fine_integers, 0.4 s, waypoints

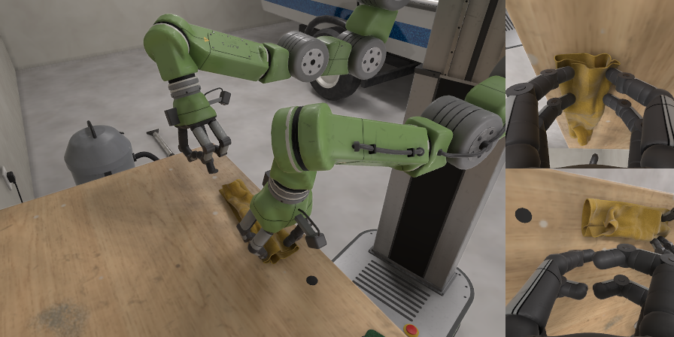R 589 -250 946, 5 40 -91, 10 91 41, 0, tips 1 0 147, 18 11 108, -18 11 108, -18 -11 108. L 619 -54 902, -7 -30 -95, 97 -24 0, 34, tips 18 25 146, 18 -25 146, -18 -25 147, -18 25 147. Camera 943 247 1364, -56 -59 -58, -71 70 -3
58941,-24982,94557,1620,30407,6440,0,51,-43,14714,1842,1125,10822,-1842,1132,10825,-1842,-1113,10817,61881,-5408,90188,23026,18124,-3616,3447,1807,2527,14641,1842,-2519,14602,-1842,-2548,14651,-1842,2524,14684

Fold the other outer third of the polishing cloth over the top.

57497,-22186,96557,8114,29747,4161,0,55,-42,14718,1842,1165,10874,-1842,1157,10827,-1842,-1133,10793,61876,-5404,90140,23020,18115,-3609,3449,1811,2523,14645,1842,-2566,14651,-1842,-2559,14645,-1842,2504,14680
